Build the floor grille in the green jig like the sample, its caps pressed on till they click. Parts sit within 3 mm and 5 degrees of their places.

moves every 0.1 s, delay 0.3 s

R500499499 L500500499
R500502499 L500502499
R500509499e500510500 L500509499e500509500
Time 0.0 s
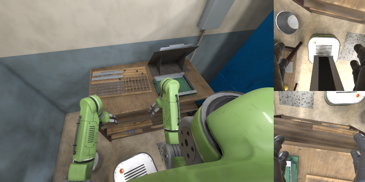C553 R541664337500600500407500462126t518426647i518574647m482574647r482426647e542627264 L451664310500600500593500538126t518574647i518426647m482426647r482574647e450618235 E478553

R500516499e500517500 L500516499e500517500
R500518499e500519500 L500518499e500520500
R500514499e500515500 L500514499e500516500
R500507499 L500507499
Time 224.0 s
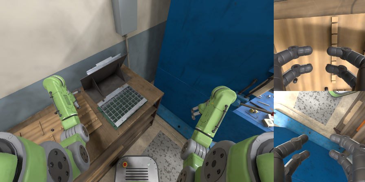C553 R606667326500600500403500522040t518472646i518528647m482528647r482472647e566631268 L383671350500600499560499420023t518520631i518481631m482480630r482520630e426628291 E500553

L487524507501498501500
L496522503
L501515502501499501500
hold
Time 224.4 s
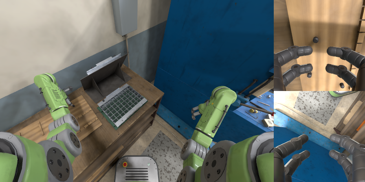C553 R606667326500600500403500522040t518472646i518528647m482528647r482472647e566631268 L371677355500600499563499423023t518520631i518481631m482480630r482520630e419623296 E500553

hold
hold
hold
hold
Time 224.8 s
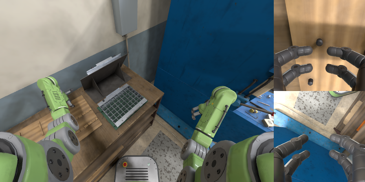C553 R606667326500600500403500522040t518472646i518528647m482528647r482472647e566631268 L370681355500600499564500423023t518520631i518481631m482480630r482520630e419623296 E500553

hold
L502500500
hold
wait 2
L500509501
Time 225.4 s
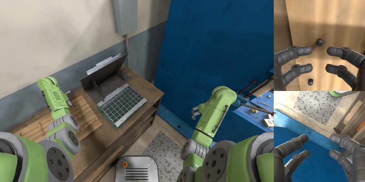C553 R606667326500600500403500522040t518472646i518528647m482528647r482472647e566631268 L371681355500600499564500423023t518520631i518481631m482480630r482520630e419624295 E500553

L499518501
L500520501
L501517501
L501513501
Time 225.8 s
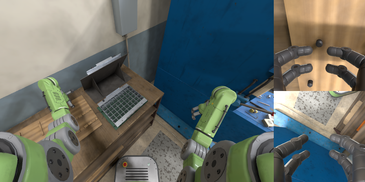C553 R606667326500600500403500522040t518472646i518528647m482528647r482472647e566631268 L370685355500600499564500423023t518520631i518481631m482480630r482520630e419624296 E500553

L501509500
L501504501
hold
hold
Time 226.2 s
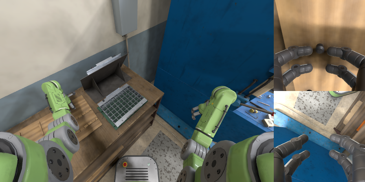C553 R606667326500600500403500522040t518472646i518528647m482528647r482472647e566631268 L370691355500600499564500423023t518520631i518481631m482480630r482520630e419624296 E500553

Lt500498500i500503500m500502501r500497500
Lt500495500i500505500m500504501r500495500
Li500505500m500505500
Lt500496500i500505500m500505500r500495500
Lt500497500i500505500m500505500r500495500
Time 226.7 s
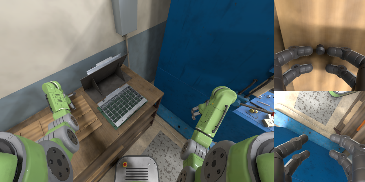C553 R606667326500600500403500522040t518472646i518528647m482528647r482472647e566631268 L370691355500600499564500423019t518518631i518483631m482482631r482518630e419624296 E500553

Lt500502500i500501500m500505500r500495500
Lm500505500r500495500
Lm500505500r500495500
Lm500505500r500495500
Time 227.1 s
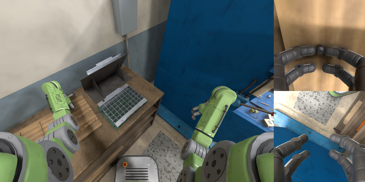C553 R606667326500600500403500522040t518472646i518528647m482528647r482472647e566631268 L370691355500600499564500423014t518516631i518486631m482488631r482511630e419624296 E500553

Lm500505500r500495500
Lt500494498i500507497m500506497r500495497
Lt500487493i500518489m500515488r500485489
Lt500497500i500502499m500503498r500497499
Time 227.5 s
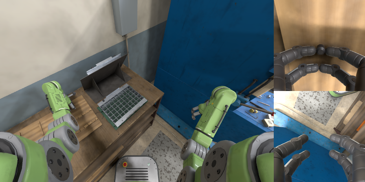C553 R606667326500600500403500522040t518472646i518528647m482528647r482472647e566631268 L370691355500600499564500423015t518517631i518486631m482493631r482506631e419624296 E500553

Lt500492496i500512493m500513492r500488493
Lt500485491i500521485m500521484r500479485
Lt500482487i500527479m500527478r500474478
Lm500526479r500475479
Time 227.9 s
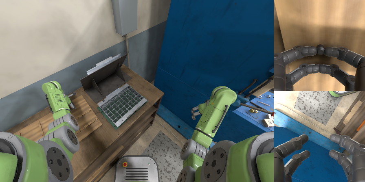C553 R606667326500600500403500522040t518472646i518528647m482528647r482472647e566631268 L370691355500600499564500423010t518514630i518488630m482494630r482505630e419624296 E500553

Lt501482488m500527479r500474479
hold
Li500528480
hold
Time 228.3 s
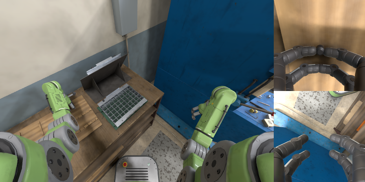C553 R606667326500600500403500522040t518472646i518528647m482528647r482472647e566631268 L370691355500600499564500423009t518513630i518488630m482495630r482505629e419624296 E500553

L501499500
L501489500500501500500
L502478501500502500500
L507469500500506500500
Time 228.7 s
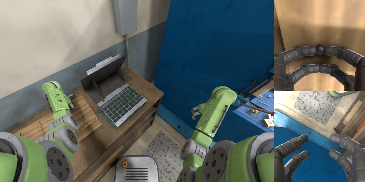C553 R606667326500600500403500522040t518472646i518528647m482528647r482472647e566631268 L370691355500600499564500423009t520513630i518488631m482495630r482505630e419624296 E500553

L515467497499511500500
L527473494499514500500
L539481491499515500500
L547491489499515499500
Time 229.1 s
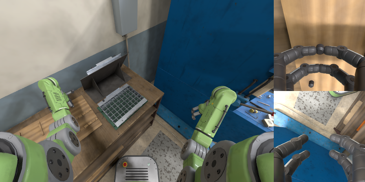C553 R606667326500600499403500522040t518472646i518528647m482528647r482472647e566631268 L373679354499600500557500418009t520513630i518488631m482495630r482505630e421625294 E500553

L550498488499516499500
L552501487498517499500
L552502487498517499500
L552502488499517499500
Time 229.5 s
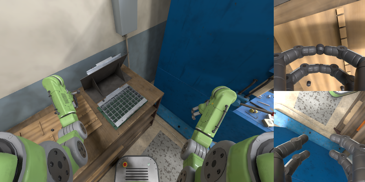C553 R606667326500600499403500522040t518472646i518528647m482528647r482472647e566631268 L394673349499600500534501406009t520513630i518488631m482495630r482505630e431632287 E500553

L552502488499517500500
L552502487499517500500i501528478
L552503487499517499500
L552502488499517499500i501528478
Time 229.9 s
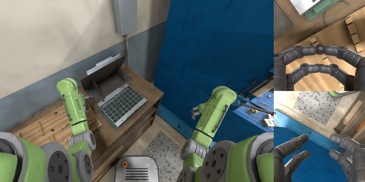C553 R606667326500600499403500522040t518472646i518528647m482528647r482472647e566631268 L416673343498600500509500400009t520513630i518488631m482495630r482505630e443637278 E500553

L552502488499517499500i501528478
L552502487499517499500i501528478
L552502487499517499500i501528478
L553502487499517499500i501528478
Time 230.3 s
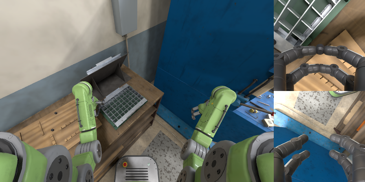C553 R606667326500600499403500522040t518472646i518528647m482528647r482472647e565631268 L435673338499600500487500401009t520513630i518488631m482495630r482505630e450638268 E500553

L552502487499517499500i502528478
L548502488499516499500i502528478
L542502490499513499500i502528478
L532502493499508500500i502528478
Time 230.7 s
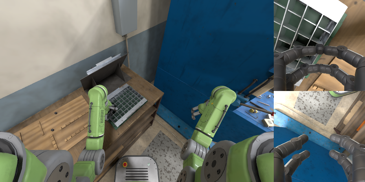C553 R606667326500600499403500522040t518472646i518528647m482528647r482472647e565631268 L459673331499600500460500408009t520513630i518488631m482495630r482505630e454639261 E500553

L523502495i502528478
L512502498500501499500i502528478
Li502528478e497482490
Li502528478e497481491
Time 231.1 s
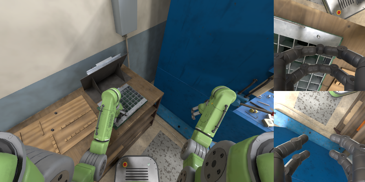C553 R605667326500600499403500522040t518472646i518528647m482528647r482472647e565631268 L471673327499600499451499413009t520513630i518488631m482495630r482505630e456638259 E500553

Li502528478
Li502528478
L502503501501500500500i502528478
L502506501502500501500t498482487i502528478
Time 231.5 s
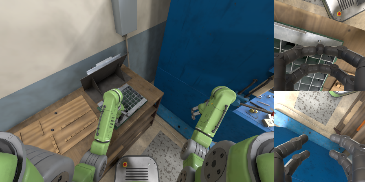C553 R605667326500600500403500522040t518472646i518528647m482528647r482472647e565631268 L471674327500600500451499413009t520513630i518488631m482495630r482505630e456639259 E500553

L501507501503500501500i503528478
L501507502502500501500i503528478
L501507501t502481488i503527479m500526478
L501507501i502527479
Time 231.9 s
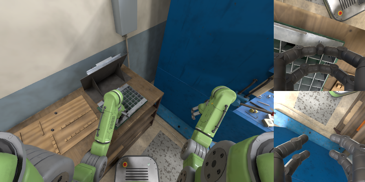C553 R605667326500600500403500522040t518472646i518528647m482528647r482472647e565631268 L472675327499600503451502413009t517514630i518488631m482495630r482505630e456641258 E500553

L501506501i502527479
L501506501i502528478
L501507501t499482487i502528478
L501507501i502528478
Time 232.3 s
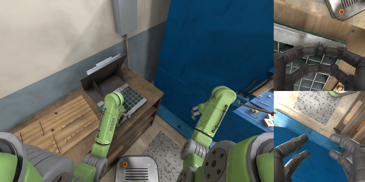C553 R605667326500600500403500522040t518472646i518528647m482528647r482472647e565631268 L472678327498600503451502413009t519513631i518488631m482495630r482505630e456642257 E500553

L501506501i502528478
L501506501i502528478
L501507501i502528478
L501507501i502528478
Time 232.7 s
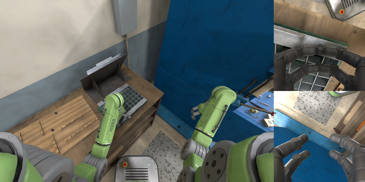C553 R605667326500600500403500522040t518472646i518528647m482528647r482472647e565631268 L472680327498600503451502413009t518513631i518488631m482495630r482505630e455643257 E500553

L501505502i502528478
L501504501i502528478
L500505501i502528478
L500506501i502528478
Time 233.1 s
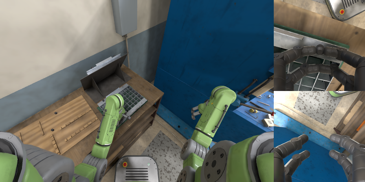C553 R605667326500600500403500522040t518472646i518528647m482528647r482472647e565631268 L472682327498600503451502413009t518513631i518488631m482495630r482505630e455643256 E500553

L500507501i502528478
L501507502i502528478
L500507501i502527479
L500508501i502527479
